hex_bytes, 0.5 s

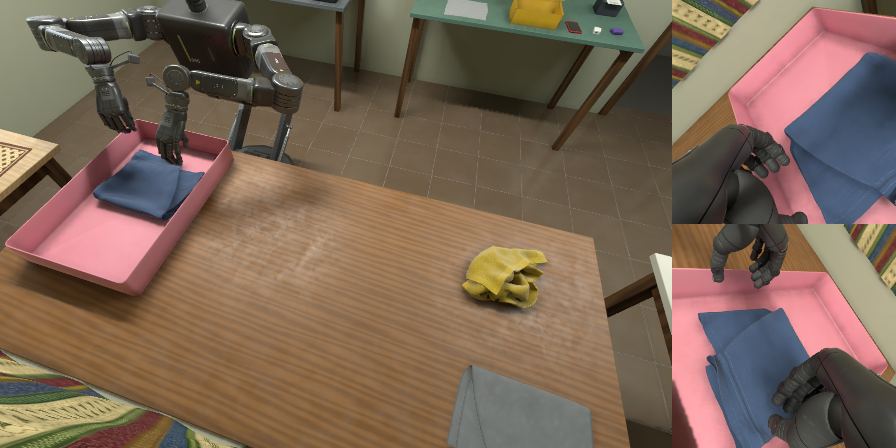R -660 702 875, -3 99 12, 25 12 -96, 8, tips 15 35 124, 21 58 126, 4 59 126, -12 59 122, -27 61 109. L -483 717 770, 2 100 4, 40 -4 91, 52, tips 15 -13 124, 21 -80 125, 4 -81 125, -12 -81 121, -28 -83 109. Base. Camera 870, 2 82 57, 100 -2 0

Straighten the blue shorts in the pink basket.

93B8BCA717D37C4656EA4800800800800800800800800800800800800800800800834741AC687180770D745800800800800800800800800800800800800800800800800800800
